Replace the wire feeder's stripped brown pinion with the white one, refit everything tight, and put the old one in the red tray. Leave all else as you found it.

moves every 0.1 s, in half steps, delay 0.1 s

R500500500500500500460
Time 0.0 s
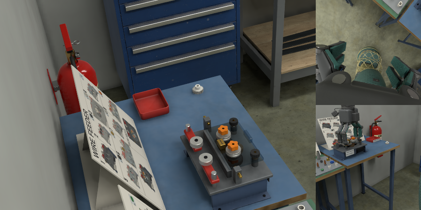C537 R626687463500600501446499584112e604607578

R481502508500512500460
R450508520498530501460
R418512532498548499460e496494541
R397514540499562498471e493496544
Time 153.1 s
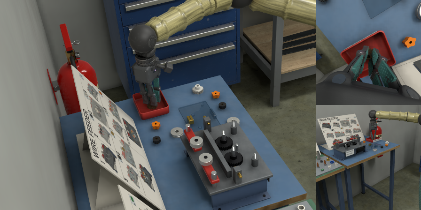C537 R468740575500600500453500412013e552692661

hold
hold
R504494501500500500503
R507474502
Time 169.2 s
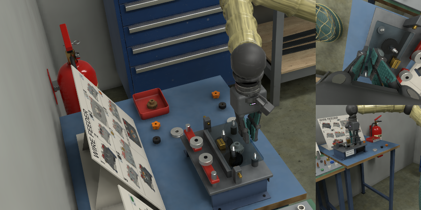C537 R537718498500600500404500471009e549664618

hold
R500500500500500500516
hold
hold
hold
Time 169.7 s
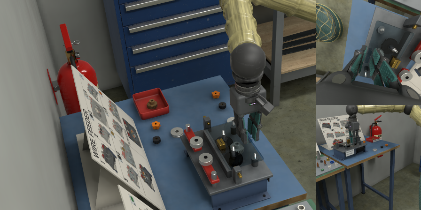C537 R537718498500600500404500471026e549664618

R502490499
R502466499
R491448505500494500512
R465450517500478500500e501498510
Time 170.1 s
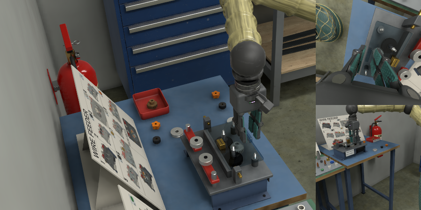C537 R537715498500600500404500471026e549663618

R433466533500462500500e495516518
R400488550500448500500e489532526
R384496557500440500500e489534526
R378500560501438502500e490530522
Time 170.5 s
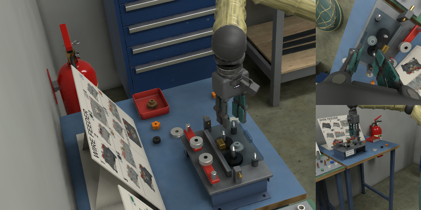C537 R524707505500600500415500447038e549665622

R376502561501436502500e490530516
R376502561501436502500e490528509
R378512560501436502500e490528503
R389534555501436502500e488534502
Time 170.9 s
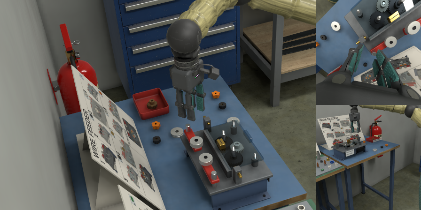C537 R497707517501600500448500414038e547672625

R405564546501436502500e486544502
R432596531501438502500e486552509
R455614522501442504500e485558513
R469604516499450504500
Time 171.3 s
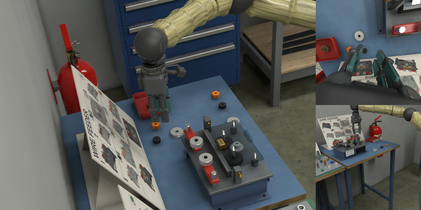C537 R477720527502600500493500400038e544681625

R478576511499462502500
R491536505
R499508498
hold
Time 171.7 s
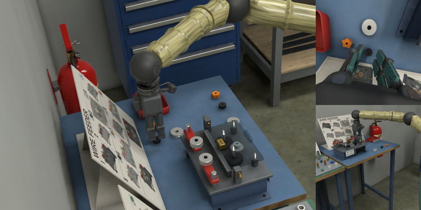C537 R472737530500600500520500402038e542688627

R501498498500500500500
R502500499
R502506499
R500522500
